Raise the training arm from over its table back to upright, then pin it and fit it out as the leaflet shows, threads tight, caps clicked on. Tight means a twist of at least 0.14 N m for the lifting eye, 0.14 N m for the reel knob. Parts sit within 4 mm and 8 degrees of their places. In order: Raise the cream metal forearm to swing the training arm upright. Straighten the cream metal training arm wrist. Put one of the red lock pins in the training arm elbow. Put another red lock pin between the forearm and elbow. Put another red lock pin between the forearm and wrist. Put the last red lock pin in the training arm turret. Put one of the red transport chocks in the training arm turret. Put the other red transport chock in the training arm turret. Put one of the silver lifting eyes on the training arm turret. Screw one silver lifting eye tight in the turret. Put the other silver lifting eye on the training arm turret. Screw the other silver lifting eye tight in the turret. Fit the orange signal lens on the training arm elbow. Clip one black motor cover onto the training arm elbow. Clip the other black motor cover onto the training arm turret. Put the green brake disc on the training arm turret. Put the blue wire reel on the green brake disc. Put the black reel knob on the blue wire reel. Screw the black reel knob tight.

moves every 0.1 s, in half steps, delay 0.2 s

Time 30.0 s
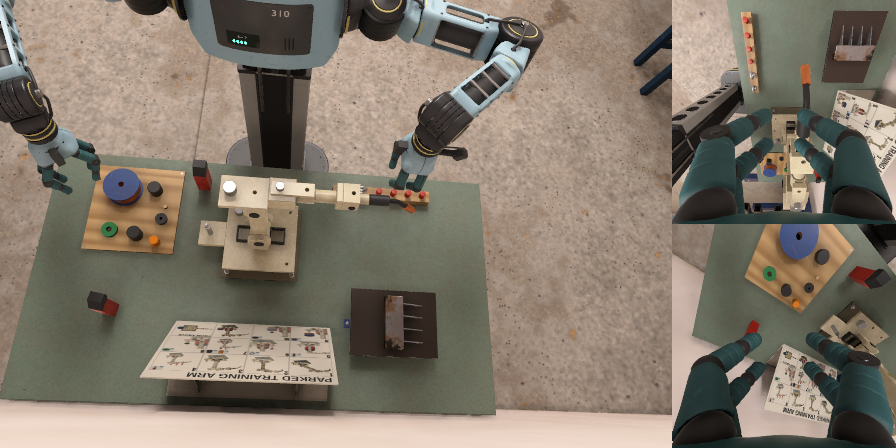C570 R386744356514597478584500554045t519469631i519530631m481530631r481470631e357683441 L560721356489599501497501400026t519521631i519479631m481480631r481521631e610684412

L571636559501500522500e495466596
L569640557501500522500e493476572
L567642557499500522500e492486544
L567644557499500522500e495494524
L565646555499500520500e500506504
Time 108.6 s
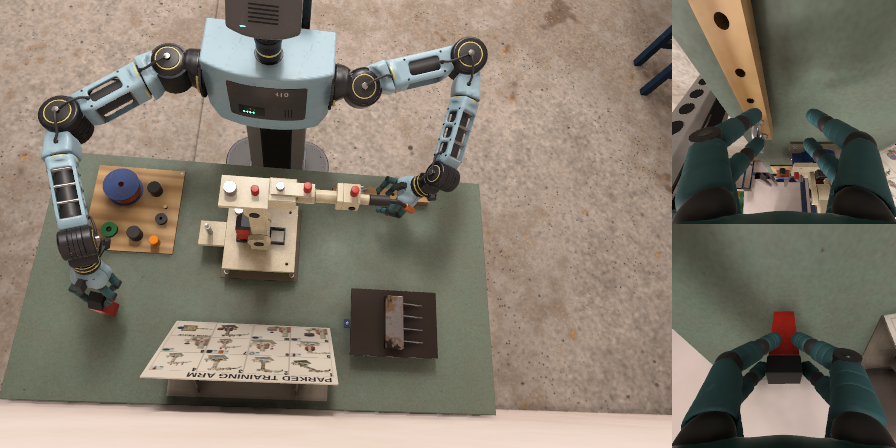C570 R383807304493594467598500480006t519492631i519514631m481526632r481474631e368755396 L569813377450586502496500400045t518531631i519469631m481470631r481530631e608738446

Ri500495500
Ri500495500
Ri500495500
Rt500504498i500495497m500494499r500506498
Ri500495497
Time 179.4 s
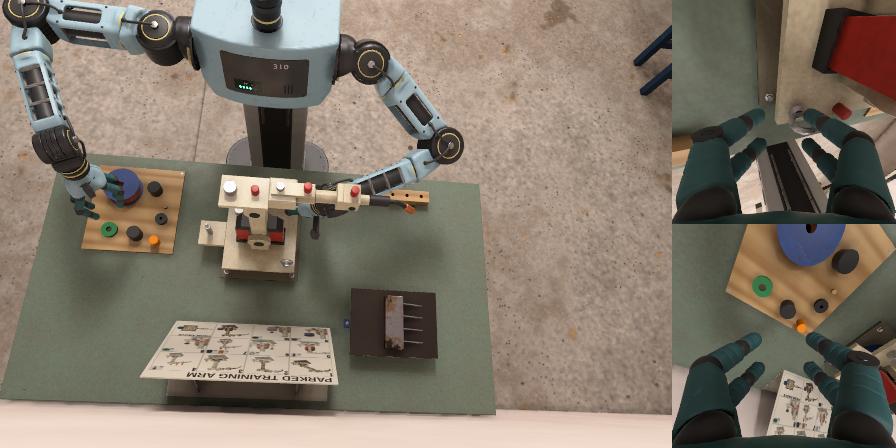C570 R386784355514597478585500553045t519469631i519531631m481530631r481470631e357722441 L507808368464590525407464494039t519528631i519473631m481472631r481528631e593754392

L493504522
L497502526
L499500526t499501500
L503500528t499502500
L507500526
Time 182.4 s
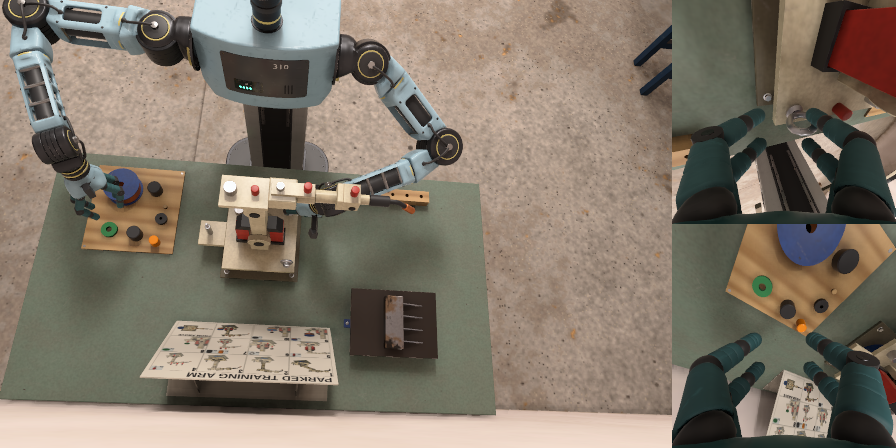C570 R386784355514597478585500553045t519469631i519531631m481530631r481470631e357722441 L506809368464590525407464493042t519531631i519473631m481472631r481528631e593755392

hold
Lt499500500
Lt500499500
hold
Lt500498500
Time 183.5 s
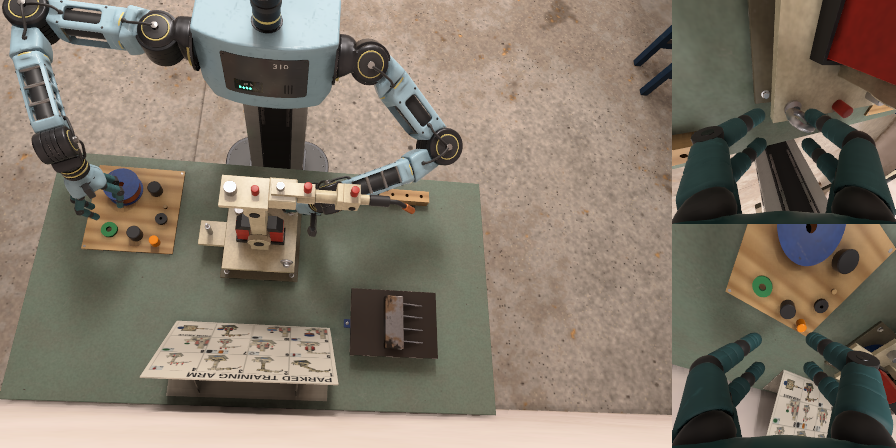C570 R386784355514597478585500553045t519469631i519531631m481530631r481470631e357722441 L506809370464590525407464493040t519529631i519473631m481472631r481528631e593755392

L507500526
L511500522
L515500517
L517500511t499497500
L516498505
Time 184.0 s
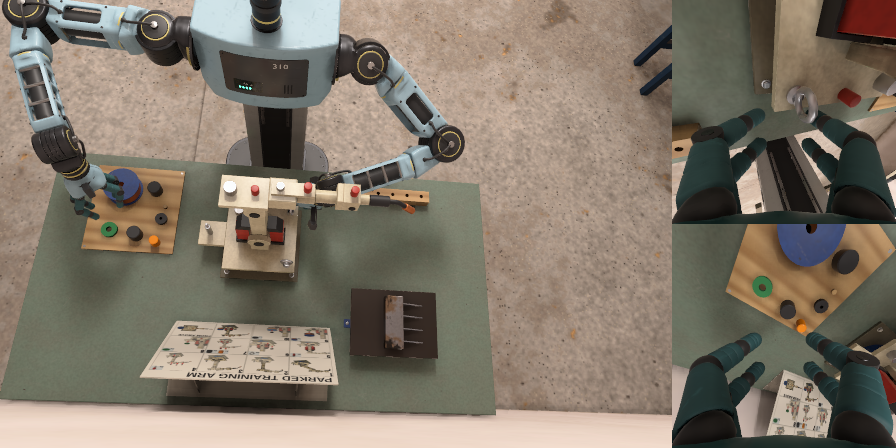C570 R386784355514596478585500553045t519469631i519531631m481530631r481470631e357722441 L506809375464590525407464494041t519530631i519473631m481472631r481528631e595754395

L516498499
L516498493t500496499
L516500489
L515500483
L513500479t501497500
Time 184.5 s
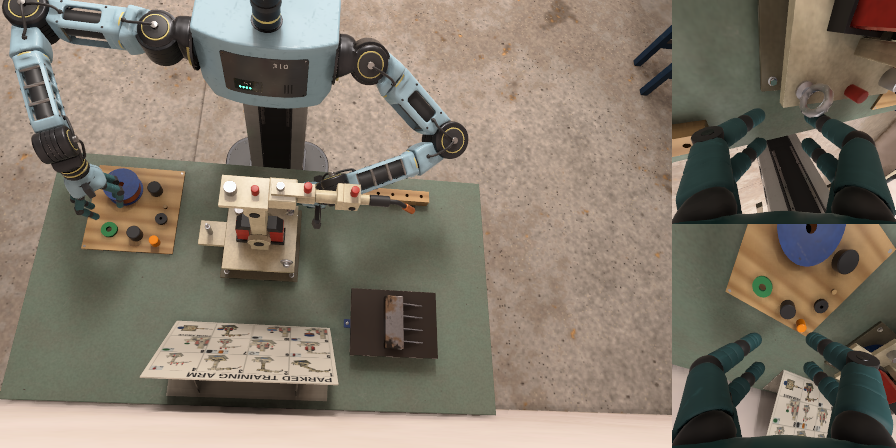C570 R386784355514596478585500553045t519469631i519531631m481530631r481470631e357722440 L509809375464590526407464494040t518528631i519473631m481472631r481528631e596753396

L509500476
L505498474
L501498474t501500500
L495496476t501502500e491496482
L489494480t501504500e489500482
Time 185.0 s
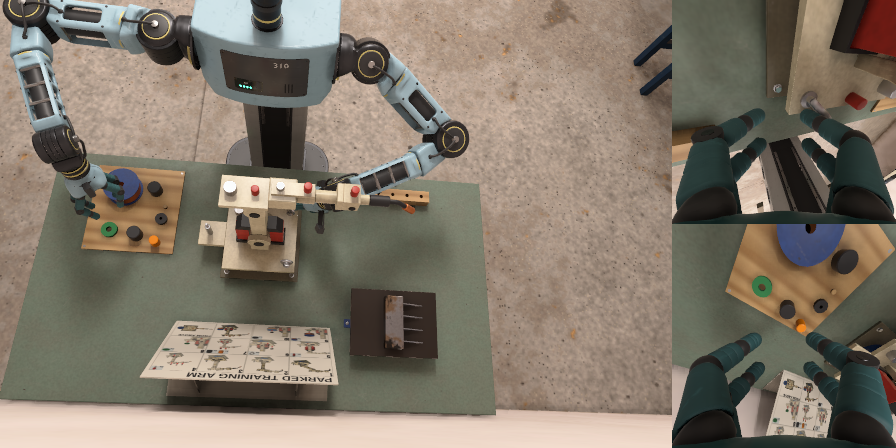C570 R386784355514597478585500553045t519469631i519531631m481530631r481470631e357722440 L511809371464590526407464494035t518524631i519473631m481472631r481528631e596752396

L487490487t501505501e489500482
L486492491t500506501
L484496497t500507501
L484500501t500507501
L482504507t500507501
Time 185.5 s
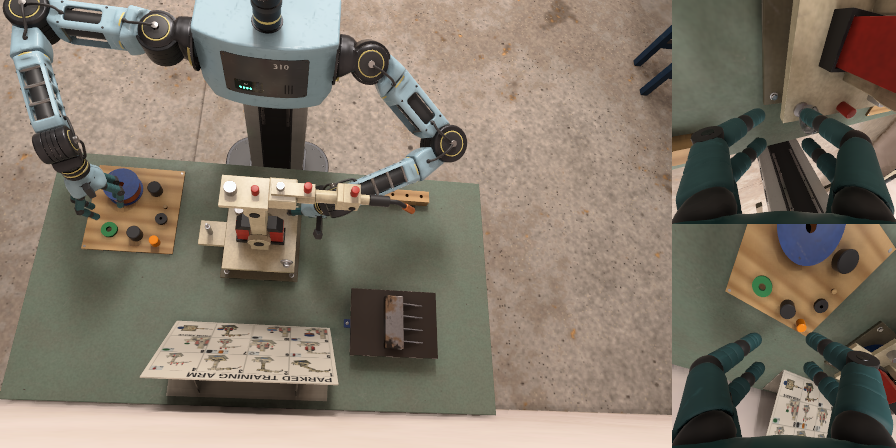C570 R386784355514597478585500553045t519469631i519531631m481530631r481470631e357723441 L509808368464590526407464493036t519525631i519473631m481472631r481528631e595752393

L482504511t500508501
L485506517
L489504523t499505501
L493502526
L495502528t499501500
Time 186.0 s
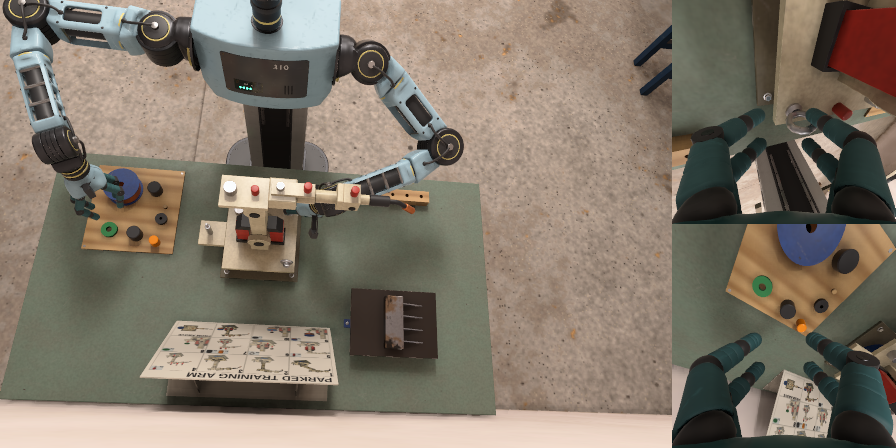C570 R386784355514597478585500553045t519469631i519531631m481530631r481470631e357723441 L506809369464590525407464493042t519531631i519473631m481472631r481528631e593754392

L499500528
L503500526t499498500
L507500524
L511500520t500496499
L515500513t500495499
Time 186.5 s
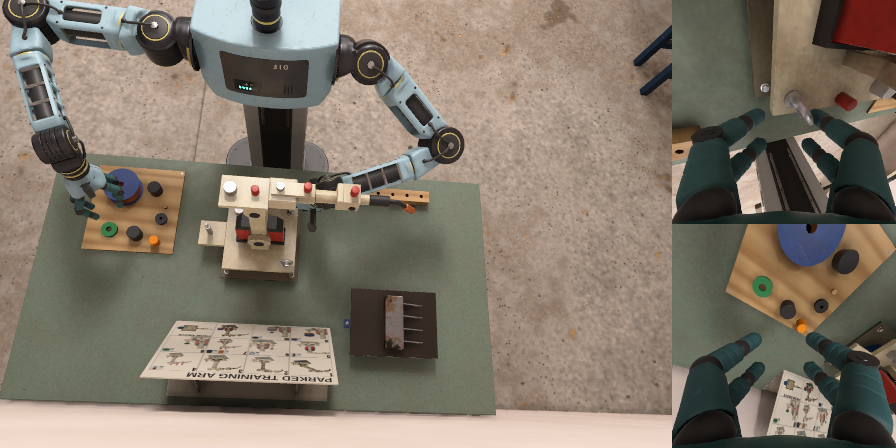C570 R386784355514596478585500553045t519469631i519531631m481530631r481470631e357723441 L506809373464590525407464494044t518533632i519473631m481472631r481528631e594754393

L516500507t500494499
L518500503t500494499
L518500497
L518500493t501495499
L515500487t501495500
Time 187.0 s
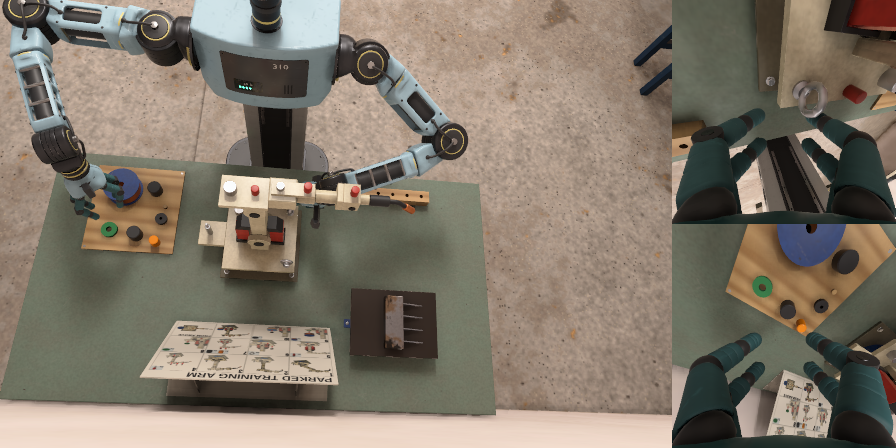C570 R386784355514596478585500553045t519469631i519531631m481530631r481470631e357723441 L508809375464590525407464494041t518530631i519473631m481472631r481528631e596753395

L513500483
L509498478
L507500476
L503498474
L499496474t501501500
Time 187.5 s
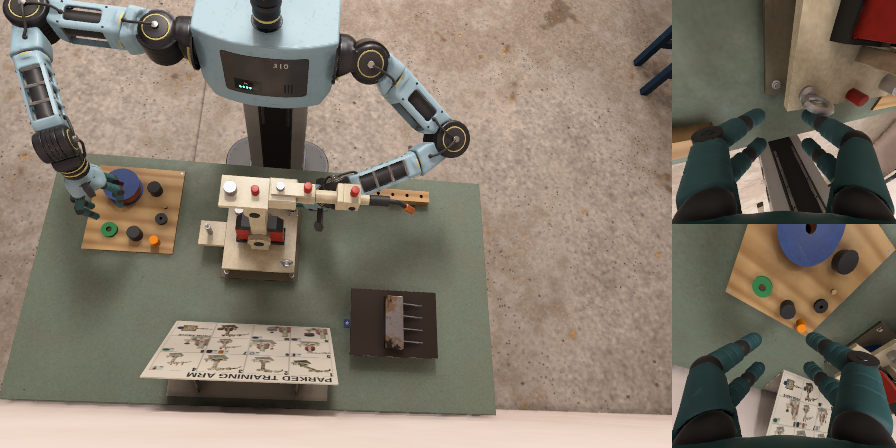C570 R386784356514596478585500553045t519469631i519531631m481530631r481470631e357723440 L510809373464590526407464494036t518525631i519473631m481472631r481528631e597752396

L493494478t500503500
L489492482t500505500
L485492489t500506500
L486494493t500507501
L484498497t500507501
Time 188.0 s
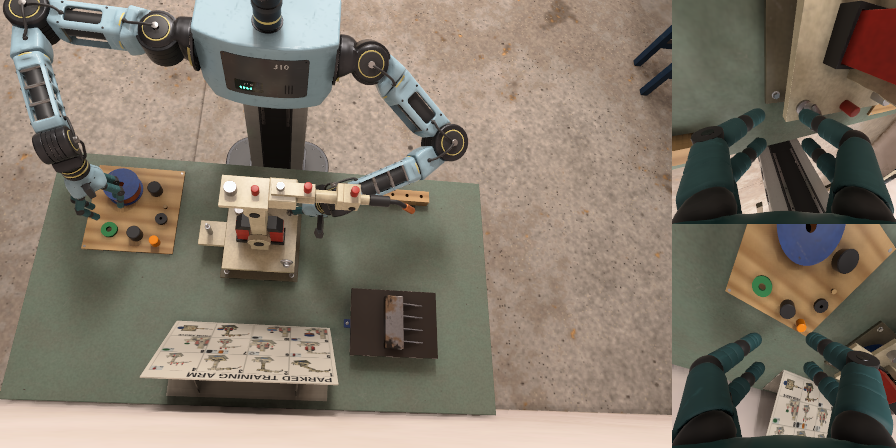C570 R386784355514597478585500553045t519469631i519531631m481530631r481470631e357723440 L510808368464590526407464494035t519524630i519473631m481472631r481528631e595752393

L482502503t500507501
L482504507t500508501
L483506513t500508502
L485506519
L487506525t500506501
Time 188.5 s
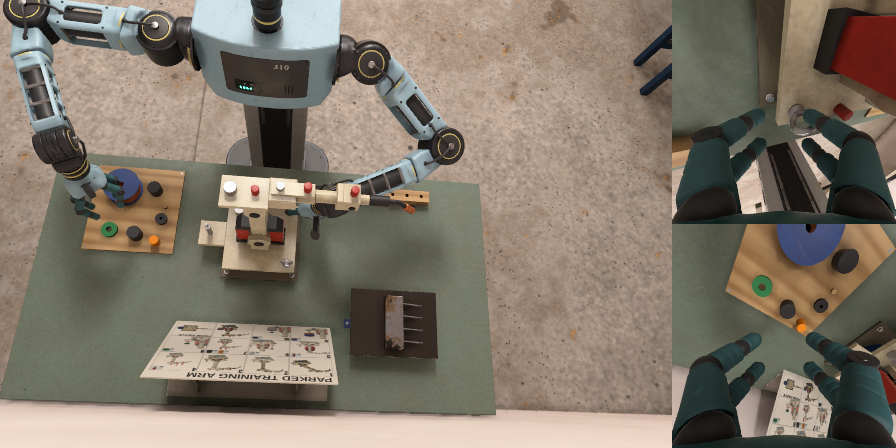C570 R386784355514597478585500553045t519469631i519531631m481530631r481470631e357723441 L507809368464590525407464493039t519528630i519473631m481472631r481528631e593753392

L487504529t499506501
L487506531
L487506531t499507501
Lt498508502
Lt498508502
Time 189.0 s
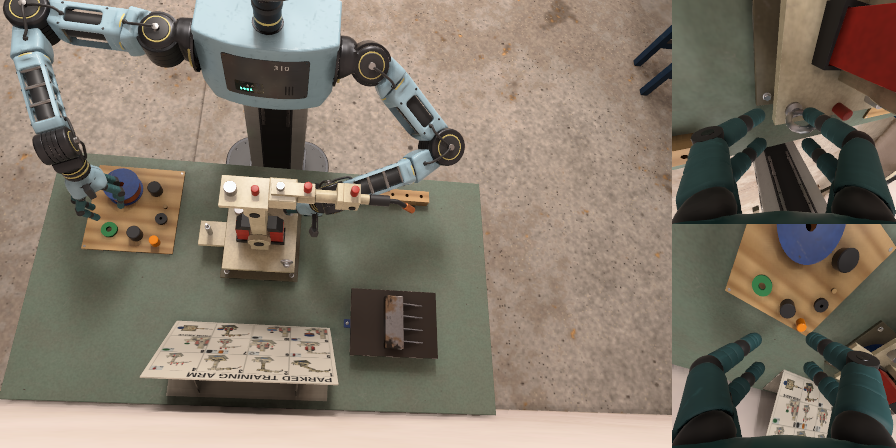C570 R386784355514597478585500553045t519469631i519531631m481530631r481470631e357723441 L506809369463590524407464492038t520527630i519473631m481472631r481528631e594754392

hold
Lt497509502
hold
Lt496510502
hold
R498500504t500504500i500497500m500497500r500503500 Lt495510502
R502506504500494498500t500505500i500492499m500492499r500508499 L491504516
R510514500500486498500t500503500i500497500m500497500r500503500 L490504510t495510502
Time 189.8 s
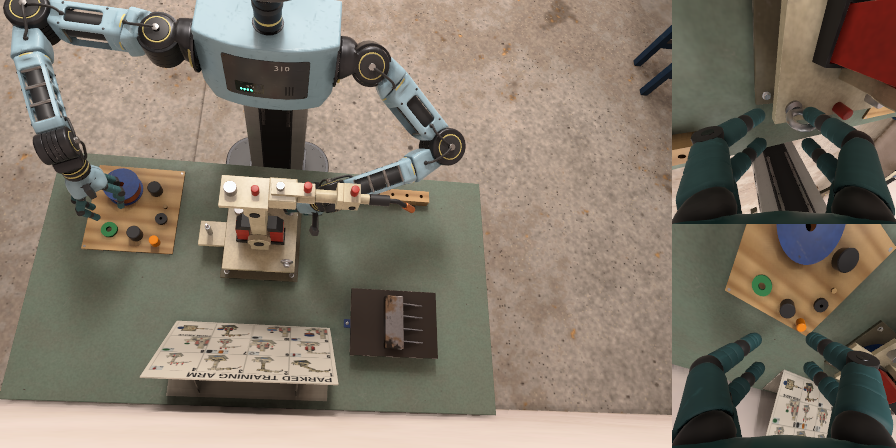C570 R386784355514597478585500553044t519470631i519530631m481530631r481470631e357723441 L506809370462590523407464491038t520527631i519473631m481472631r481528631e594754393

R522532495500470494500t500507499i500489498m500490498r500511498 L492498502t495510502
R535550486498452490500t500500501i500501500m500501500r500499500 L496490492t495510501
R549568480495436486500t500498501m500502501r500497501 L501478486504500500500t495510501
R559582475493424482500i500505501r500495501 L509466484506490498500t496512500i500497500m500497500r500502500
R569592471489416479500t500499500 L531462484508472496500
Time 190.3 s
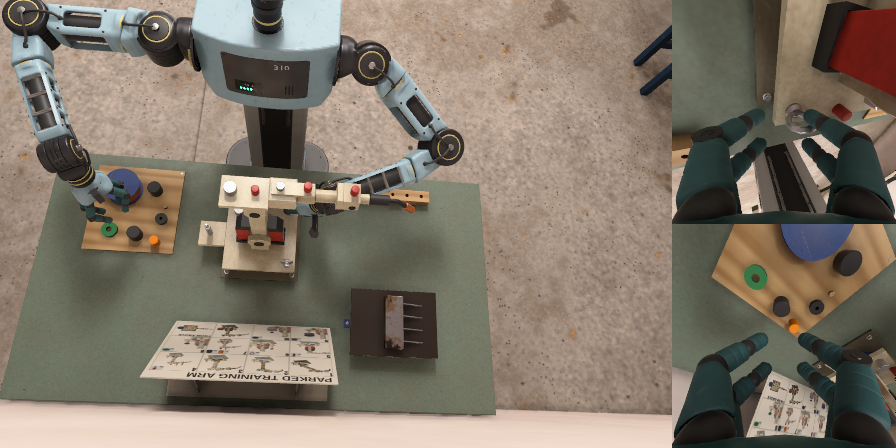C570 R390790353521596481573497568032t519475631i519523630m481523630r481477630e357724437 L506809368463590524407464492042t517531632i519473631m481472631r481528631e593754392

R575596468487412477500 L553464487512454493500t502497499
R571590469485418477500m500501500 L574468496518438493500t503492499
R563578475483430479500 L588472504522424493500t504492499
R547558482485448483500 L597472511524416493500
R531540488487466487500 L603474513526412493500
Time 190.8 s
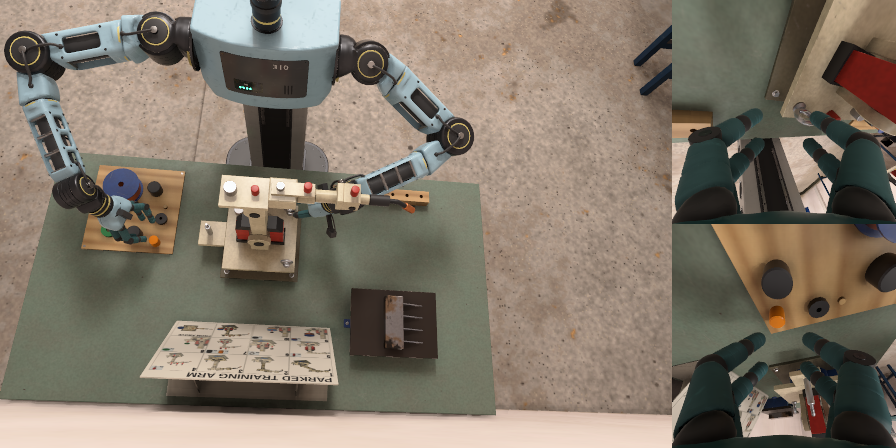C570 R404808347543590494524495597038t519473631i519527631m481527631r481473631e358730421 L514802366460589521412469465047t516533631i519470631m481470631r481530631e598749396

R518522495492480492500 L605472517530410495500
L607472517532410496500
L609472519532412498500
L613470519530416499500
L621468522526426501500
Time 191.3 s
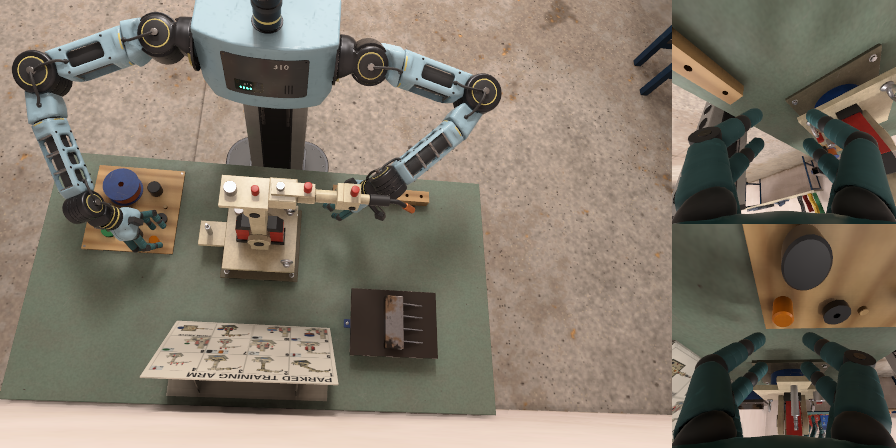C570 R410814345550586498504500600038t519473631i519527631m481527631r481473631e361736413 L537796368453588510455486412044t518531631i519470631m481469631r481530631e611727419

L629466526522440501500e491404599
L628466530516458501500
L618468532510474502500
L594476530
L565484525
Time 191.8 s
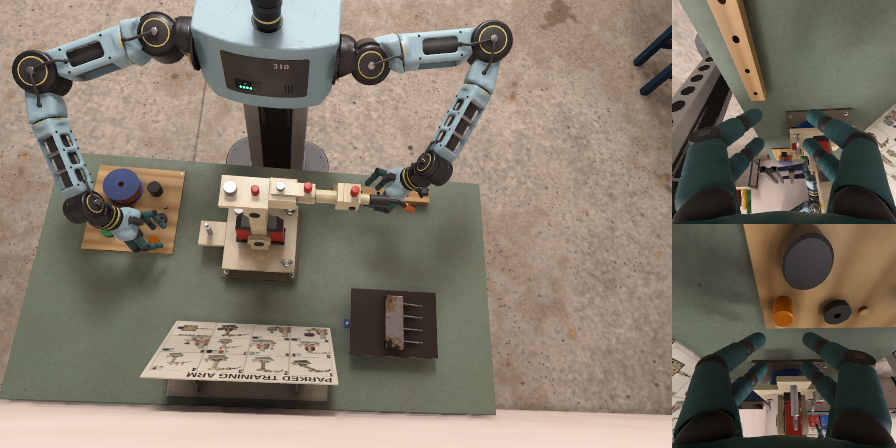C570 R410814346550586498504500600038t519473631i519527631m481527631r481473631e361736413 L559790373450587503492498400044t518531631i519470631m481469631r481530631e610710434

L537492516
L516496509
hold
hold
hold
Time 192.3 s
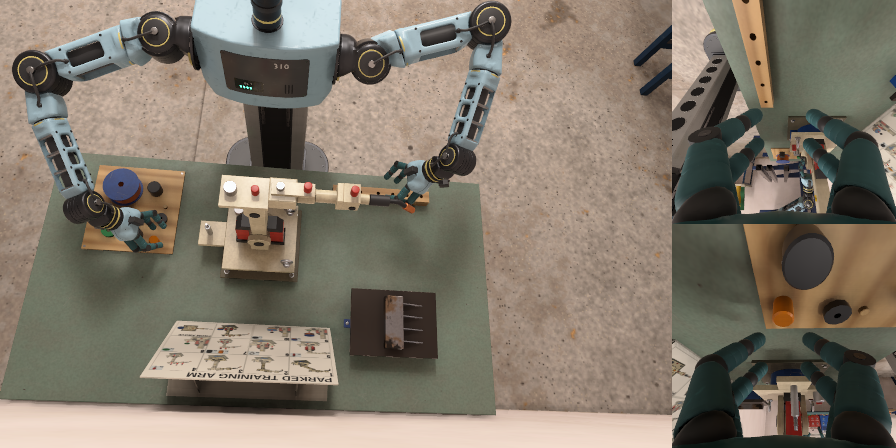C570 R410814345550586498504500600038t519473631i519527631m481527631r481473631e361736413 L570787376450586502495500400044t518531631i519470631m481469631r481530631e608704442

R498504502
R498510502
R498520502
R498530500500500502500
R500536502
R500536502t500504500i500496500m500496500r500504500
R500530502t500505499i500494499m500493499r500506499
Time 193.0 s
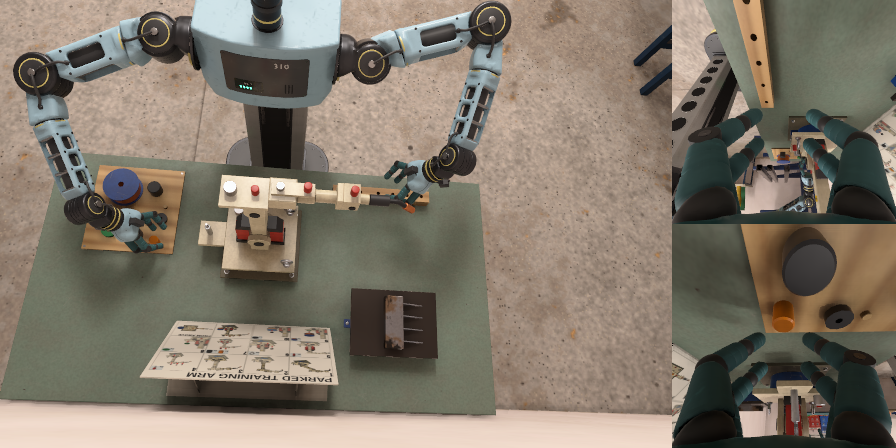C570 R409818345550587498504500600038t519473631i519527631m481527631r481473631e362737412 L570787376450586502495500400044t518531631i519470631m481469631r481530631e608704442

R500522502t500503500i500497500m500497500r500503500
Rt500505498i500493498m500492498r500507498
Rt500499500i500500501m500501500r500500501
Ri500501501r500499501
Rt500503501i500497501m500497501r500503501
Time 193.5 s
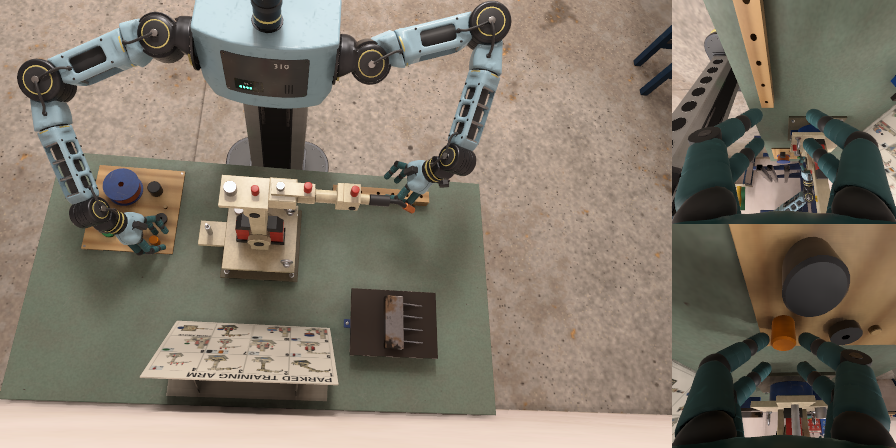C570 R409823345550587498504500600028t519478631i519522630m481522631r481478630e362739411 L570787376450586502495500400044t518531631i519470631m481469631r481530631e608704442

Rt500504500m500496500
Rt500505500i500495500m500496500r500505500
Rt500499500i500499500m500495500r500505500
Rt500499500r500505500
Rm500496500r500505500
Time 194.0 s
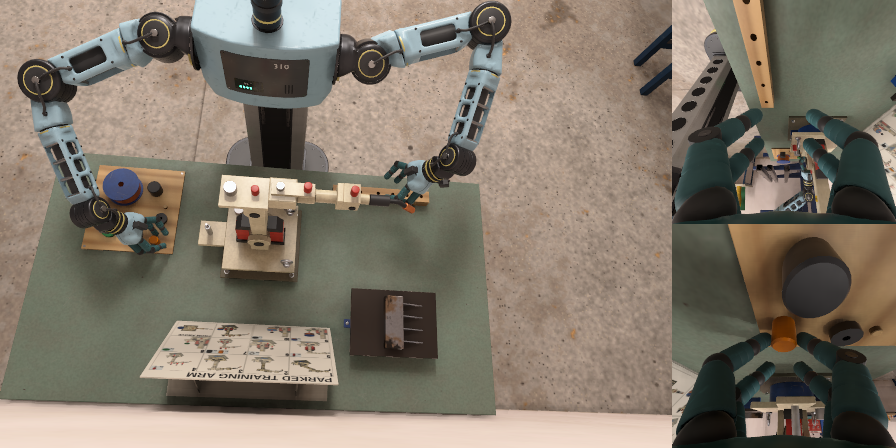C570 R409823345550587498504500600023t519480631i519520632m481518631r481482631e362739411 L570787376450586502495500400044t518531631i519470631m481469631r481530631e608704442

Rm500496500r500505500
Rm500496500r500505500
Rm500496500r500505500
Rm500496500r500505500
Rm500496500r500505500
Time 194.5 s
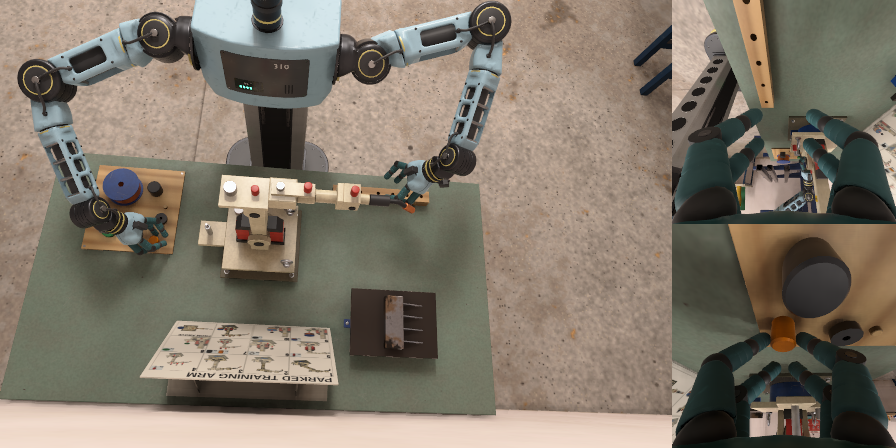C570 R409823345549587498504500600025t519479631i519520632m481512631r481490631e362739411 L570787376450586502495500400044t518531631i519470631m481469631r481530631e608704442

Rm500496500r500504500
Rm500496500
Rt500501500i500497499m500499500r500502499
Rt500507498i500489496m500491496r500510495
Rt500513496i500481493m500483491r500518490
Rt500513495i500480492m500482490r500519489
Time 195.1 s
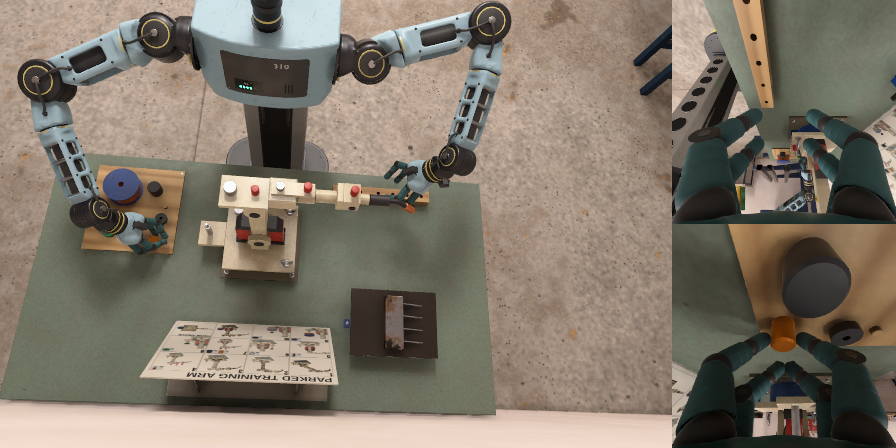C570 R409823345549587498504500600024t519479631i519520631m481508631r481494632e362739411 L570787376450586502495500400044t518531631i519470631m481469631r481530631e608704442

R498494502t500513495i500480492m500481490r500519489
R498488502t500513495i500479491r500519489
R500478502m500481489
R500468502i500478491r500520489
R500458502t500513495m500480489r500520488
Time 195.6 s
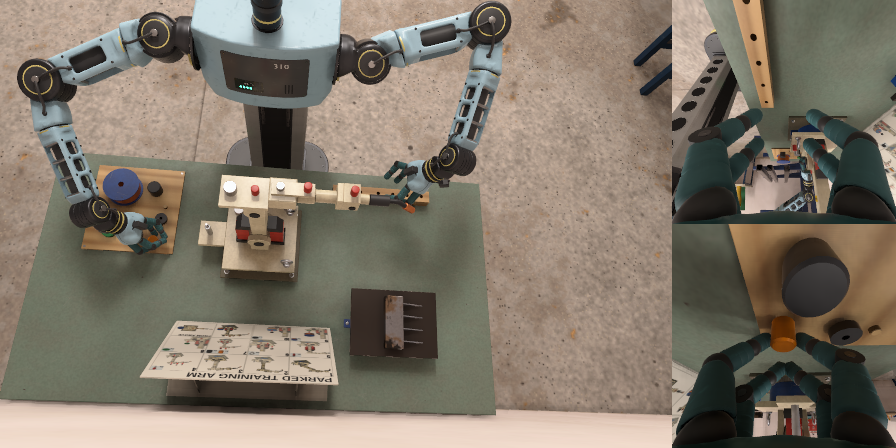C570 R409823345549587498504500600020t519481630i519517631m481507631r481496630e362738411 L570787376450586502495500400044t518531631i519470631m481469631r481530631e608704442

R500454502t500514495r500521488
R500460500i500477490
R500472500
R500484502
R500492502
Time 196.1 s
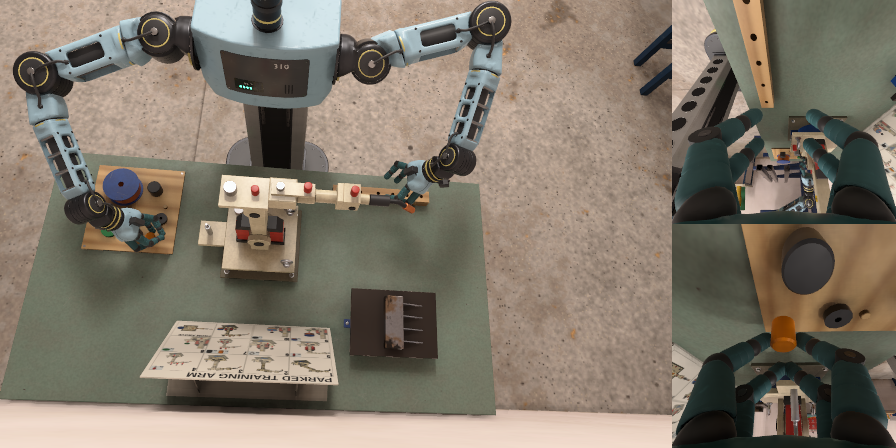C570 R409815345549587498504500600020t519482630i519517631m481507630r481496630e361736413 L570787376450586502495500400044t518531631i519470631m481469631r481530631e608704442

hold
hold
hold
R500496502e500492498 L500496502
R500486502e500482498 L500486502e500490500
R500472502e500468498 L500472502e500474500
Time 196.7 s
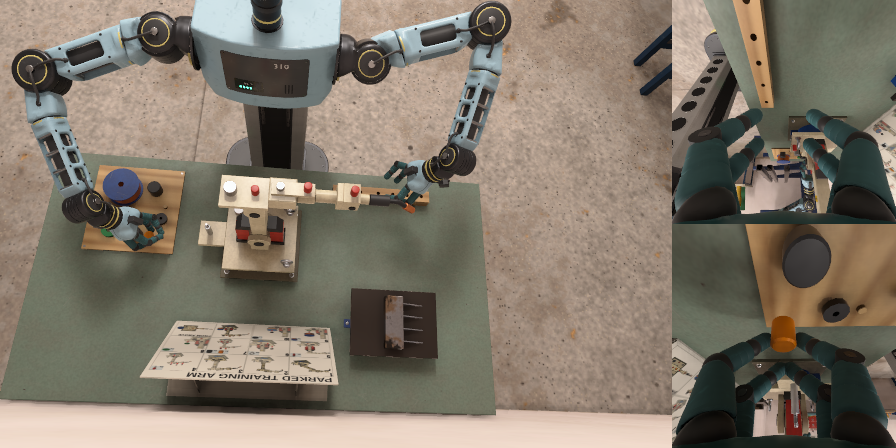C570 R409813345549587498504500600020t519482630i519517631m481507630r481496630e361735413 L570787376450586502495500400044t518531631i519470631m481469631r481530631e608704442

R500456502e500456500 L500456502e500460500
R500440502e500446502 L500440502e500448502
R500430502e498440502 L500430502e498440502
R500432502e498440502 L500432502e498440502
R500440500e500444500 L500440502e500444500
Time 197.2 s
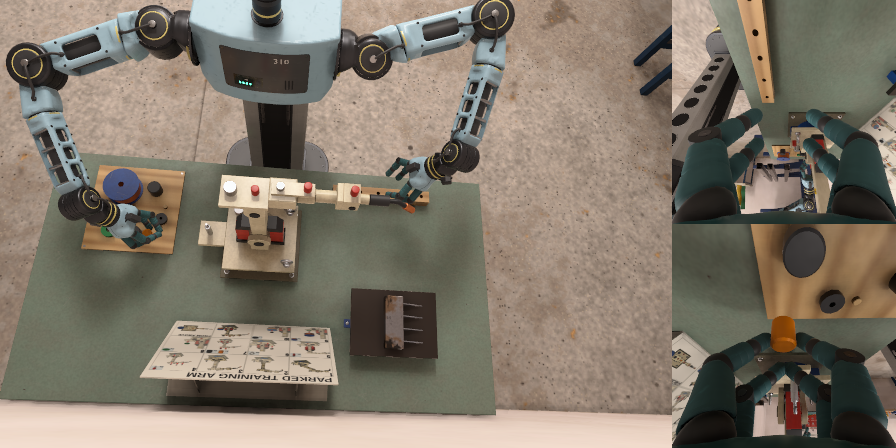C570 R409807345549587498504500600020t519482630i519517631m481507630r481496630e361729413 L570781376450586502495500400044t518531631i519470631m481469631r481530631e608699443

R500442500e500444500 L500442502e500444498
R500444500e500444500 L500444502e500446498
R500446502e500446500 L500446502e500448498
R498448502e500448500 L500448502e502450498
R498444502e500444500 L500444502e502446498
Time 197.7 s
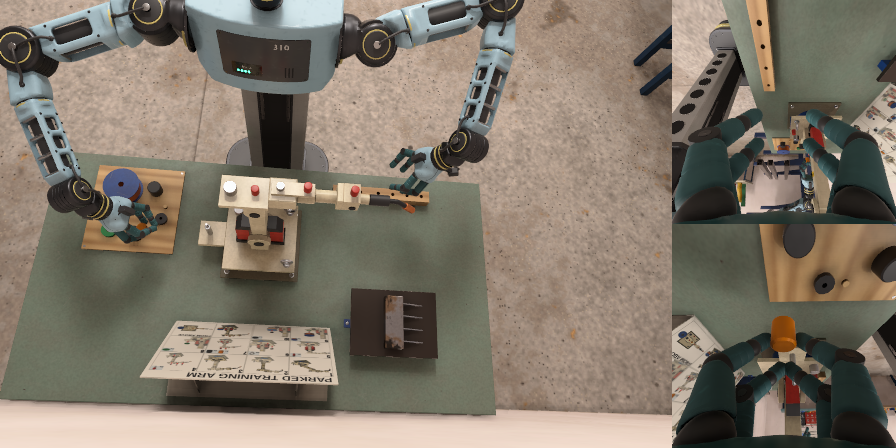C570 R409793345549587498504500600020t519482630i519517631m481507630r481496630e361715414 L570767376450586502495500400044t518531631i519470631m481469631r481530631e607685443

R500442502e500442500 L500442502e502442498
R500442502e500440500 L500442502e500440498
R500446502e500444498 L500446502e502444496
R500458502e502450496 L500458502e502450494
R500474502e502466496 L500474502
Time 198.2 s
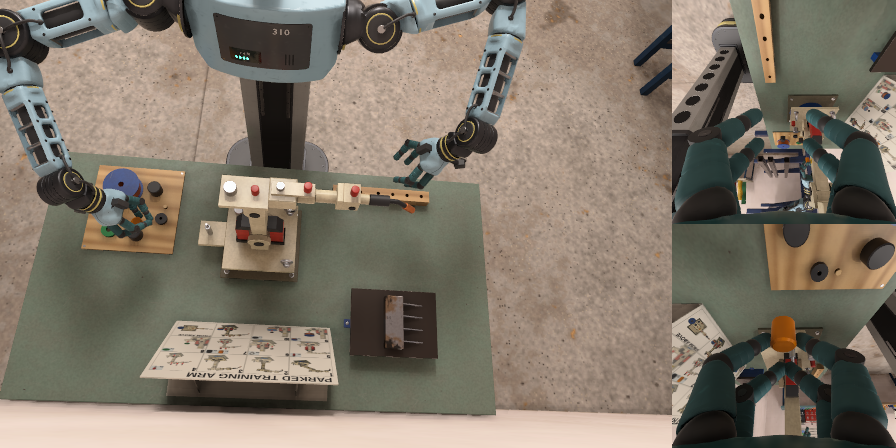C570 R409783345549587498504500600020t519482630i519517631m481507630r481496630e361706414 L570757376450586502495500400044t518531631i519470631m481469631r481530631e608676443

hold
R500494502
hold
hold
hold
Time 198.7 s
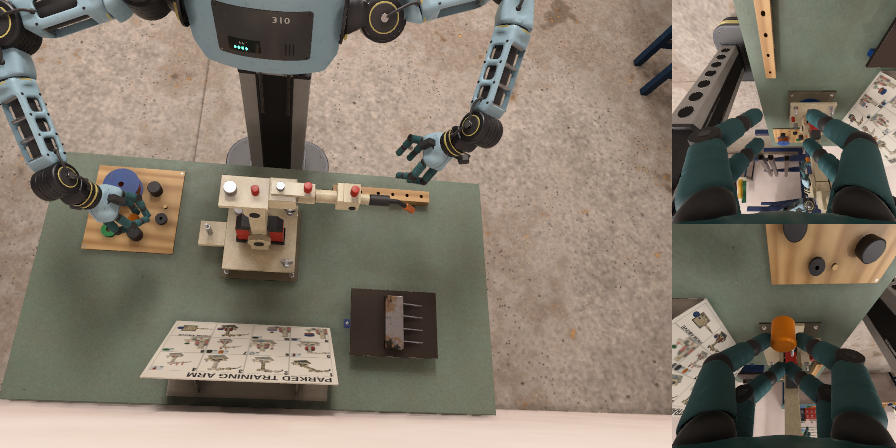C570 R409778345550587498504500600020t519482630i519517631m481507630r481496630e361700413 L570752376450586502495500400044t518531631i519470631m481469631r481530631e608669442

hold
R506488502
R514474503
R528450503
R544430502
R564404503
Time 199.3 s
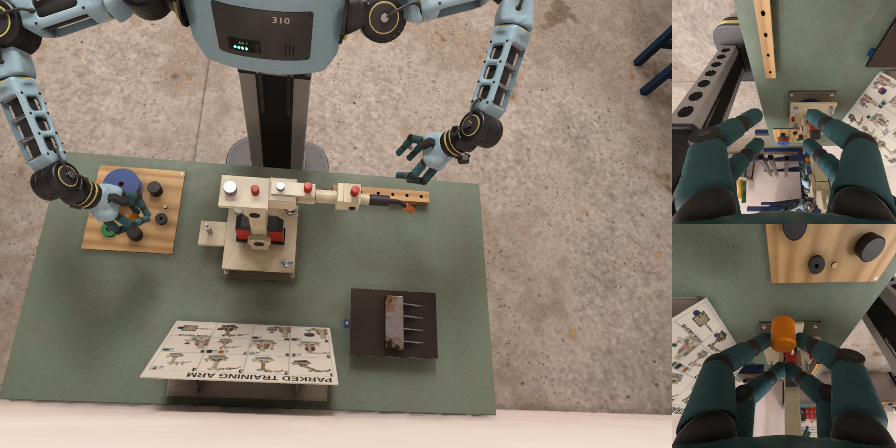C570 R410777345549587498504500600020t519482630i519517631m481507630r481496630e361699413 L570752376450586502495500400044t518531631i519470631m481469631r481530631e608669442

R582388504 L500498502
R594380504
R600380503
R606380505
R610380505
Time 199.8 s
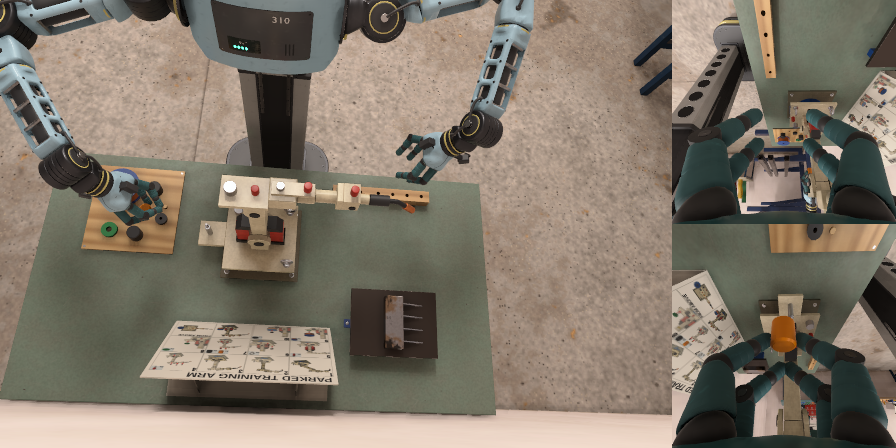C570 R423759346549587498504500600020t519482630i519517631m481507630r481496630e360696413 L570752376450586502495500400044t518531631i519470631m481469631r481530631e608669442

R610384505
R610388505e533472430
R612390505e540466424
R614392507e550460422
R616396506500500498500
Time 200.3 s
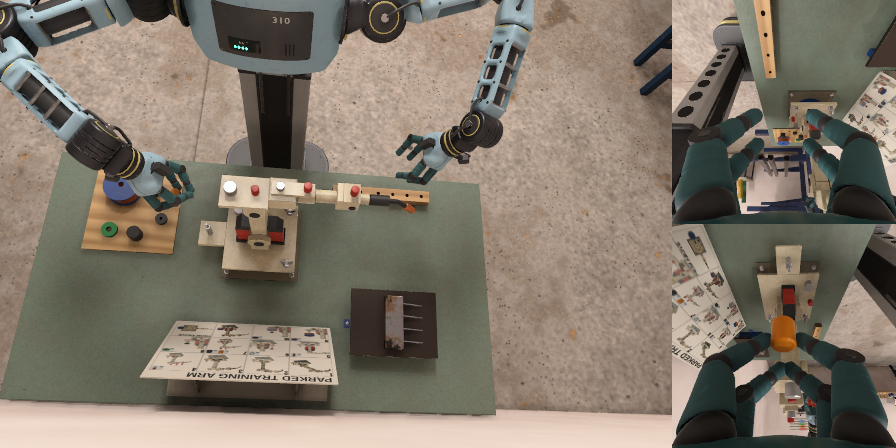C570 R445735346549587498504500600020t519482630i519517631m481507630r481496630e365692402 L570752376450586502495500400044t518531631i519470631m481469631r481530631e608669442

R618400506
R624406506
R630412506
R631430508
R627454508
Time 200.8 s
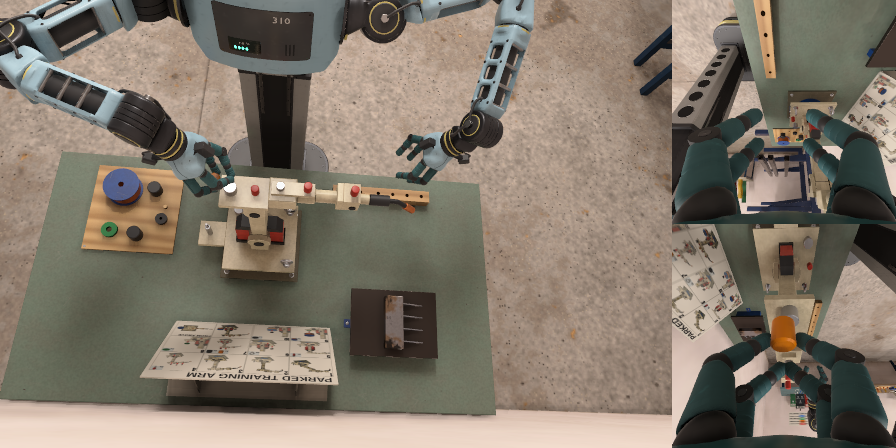C570 R468715346549587498504500600020t519482630i519517631m481507630r481496630e377683386 L570752376450586502495500400044t518531631i519470631m481469631r481530631e608669442

R612492507
R596524505
R566546505
R538554502 L496498502
R516546503
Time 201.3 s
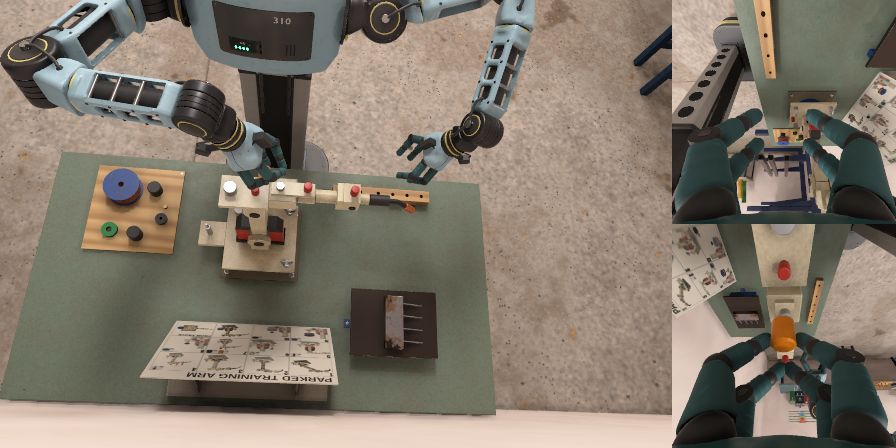C570 R493707347549587498504500600020t519482630i519517631m481507630r481496630e396677373 L570752376450586502495500400044t518531631i519470631m481469631r481530631e608669442

R504532502
hold
R498508502
hold
hold
